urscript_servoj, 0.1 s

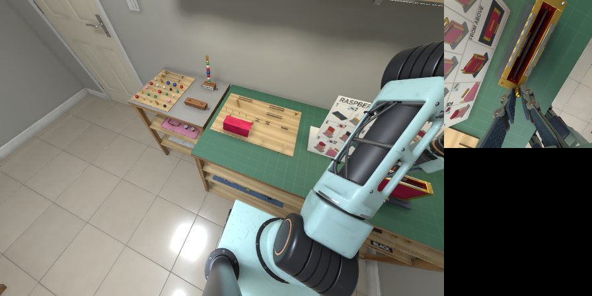R joints 5 52 -53 90 46 62 158, 455 -348 158, 1 0 -100, -75 -66 -1, 13. Torso joints 399. Base. Camera -18 162 720, 48 21 -85, 40 -91 0
servoj([0.0911, 0.9040, -0.9292, 1.5657, 0.8003, 1.0825, 2.7599])
rq_move(231)
set_torso([0.399])
set_base([0.000, 0.000, 0.0000])

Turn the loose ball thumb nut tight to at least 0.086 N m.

servoj([0.0843, 0.9080, -0.9358, 1.5688, 0.8085, 1.0833, 2.7999])
rq_move(255)
set_base([0.000, 0.000, 0.0001])
